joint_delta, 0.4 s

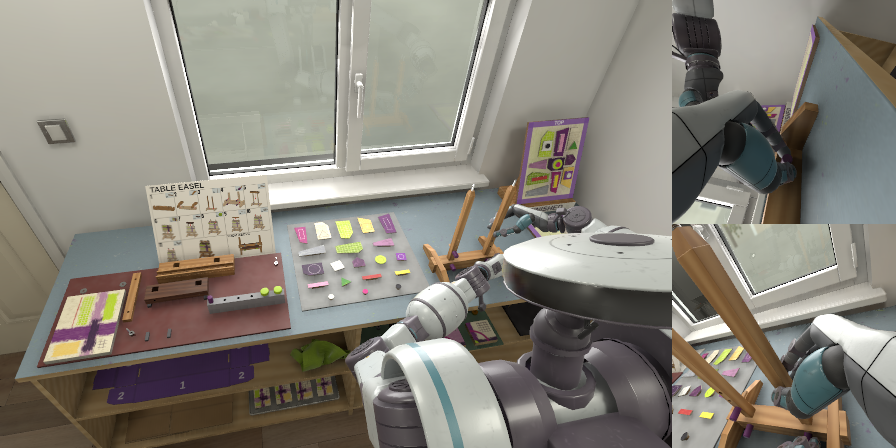R joints 54 59 -34 80 119 -44 1, 774 -390 163, 0 82 -57, 100 1 1, 14, tips 23 42 153, 31 76 155, 6 77 155. L joints 60 -1 -66 75 -1 -21 -11, 737 -381 35, 75 -24 -61, -2 92 -39, 2, tips 23 -42 153, 25 -73 155, 9 -56 79. Torso joints 478. Base. Camera -140 383 1112, 73 -16 -67, -19 -98 2

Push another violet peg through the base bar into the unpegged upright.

R499498497495498497498486t498527490i499480492m500489496 L502499501496500501500503t500503500i501498499m500500500 B500500500
